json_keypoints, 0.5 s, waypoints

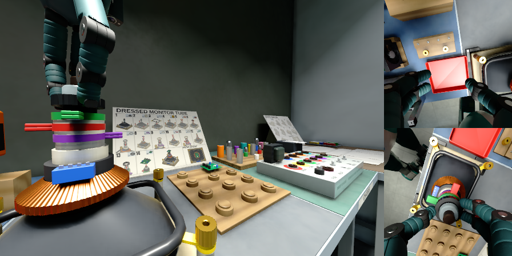R 340 94 228, 0 0 -100, 67 74 0, 35, tips 0 -26 145, 12 25 146, -12 26 147. L 346 333 229, 0 0 -100, 17 -99 0, 53, tips 0 36 145, 12 -34 146, -12 -35 147. Base. Head -7 2. Camera 183 -11 196, 99 -12 -4, -12 -99 0
{"right": {"points": [339.2, 93.9, 348.3, 321.1, 73.6, 228.3, 357.9, 114.0, 228.4], "thumb": [0.0, -26.2, 145.3], "index": [11.5, 25.4, 146.1], "middle": [-11.5, 25.9, 146.5]}, "left": {"points": [345.8, 333.0, 348.5, 351.6, 296.8, 228.6, 339.5, 368.9, 228.5], "thumb": [0.0, 35.7, 145.3], "index": [11.5, -34.2, 146.5], "middle": [-11.5, -34.8, 146.8]}, "base": [0.0, 0.0, 0.000], "head": [-0.121, 0.036]}

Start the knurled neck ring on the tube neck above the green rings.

{"right": {"points": [338.8, 95.1, 347.0, 320.1, 100.4, 226.9, 358.1, 88.7, 227.1], "thumb": [0.0, -10.4, 140.4], "index": [11.5, 14.5, 143.2], "middle": [-11.5, 12.8, 143.5]}, "left": {"points": [346.0, 333.0, 348.2, 351.8, 296.5, 228.2, 339.6, 369.2, 228.2], "thumb": [0.0, 35.3, 145.4], "index": [11.5, -33.7, 146.5], "middle": [-11.5, -34.2, 146.9]}, "base": [0.0, -0.2, 0.000], "head": [-0.120, 0.037]}
